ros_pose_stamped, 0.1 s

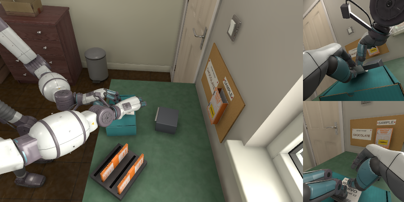R 820 4 851, 10 63 -77, 92 23 31, 35, tips 21 30 153, 29 86 154, 6 86 155. L 728 -6 849, 77 5 -64, -60 -30 -74, 0, tips 22 -56 151, 30 -72 153, 5 -76 153. Base. Camera 874 -661 1570, 4 70 -71, 100 1 7
right_pose: {position: {x: 0.8200, y: 0.0042, z: 0.8514}, orientation: {x: -0.540, y: -0.770, z: -0.305, w: 0.148}}
right_gripper: {position: 0.0347}
right_thumb: {thumb_x: 0.0213, thumb_y: 0.0304, thumb_z: 0.1534}
right_index: {index_x: 0.0294, index_y: 0.0855, index_z: 0.1543}
right_middle: {middle_x: 0.0057, middle_y: 0.0856, middle_z: 0.1545}
left_pose: {position: {x: 0.7282, y: -0.0064, z: 0.8494}, orientation: {x: -0.736, y: 0.527, z: -0.327, w: 0.270}}
left_gripper: {position: 0.0000}
left_thumb: {thumb_x: 0.0221, thumb_y: -0.0560, thumb_z: 0.1511}
left_index: {index_x: 0.0299, index_y: -0.0719, index_z: 0.1533}
left_middle: {middle_x: 0.0055, middle_y: -0.0763, middle_z: 0.1533}
base: {forward: 0.0000, left: 0.0000, turn_left: 0.000}

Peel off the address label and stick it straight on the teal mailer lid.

right_pose: {position: {x: 0.8190, y: 0.0012, z: 0.8395}, orientation: {x: -0.541, y: -0.769, z: -0.306, w: 0.147}}
right_gripper: {position: 0.0351}
right_thumb: {thumb_x: 0.0214, thumb_y: 0.0305, thumb_z: 0.1534}
left_pose: {position: {x: 0.7282, y: -0.0066, z: 0.8490}, orientation: {x: -0.737, y: 0.527, z: -0.327, w: 0.270}}
left_thumb: {thumb_x: 0.0230, thumb_y: -0.0608, thumb_z: 0.1493}
left_index: {index_x: 0.0297, index_y: -0.0680, index_z: 0.1521}
left_middle: {middle_x: 0.0056, middle_y: -0.0755, middle_z: 0.1533}
base: {forward: 0.0000, left: -0.0001, turn_left: 0.000}
